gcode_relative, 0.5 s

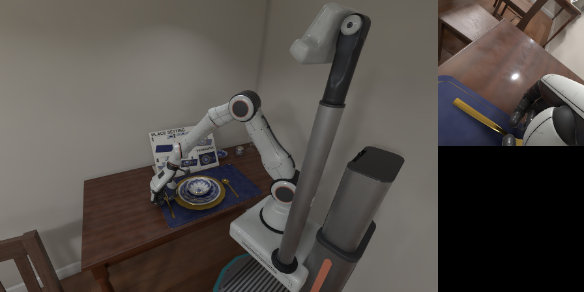R 543 284 17, -3 -15 -99, 23 96 -15, 4, tips 24 48 154, 25 85 156, 9 62 105, -14 57 94, -31 55 84. Base. Camera -213 643 770, 65 -61 -46, -67 -74 4

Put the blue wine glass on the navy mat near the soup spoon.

G91 G1 X-0.5 Y-0.2 Z30.2 A0.0 B0.0 C0.0 S4.2
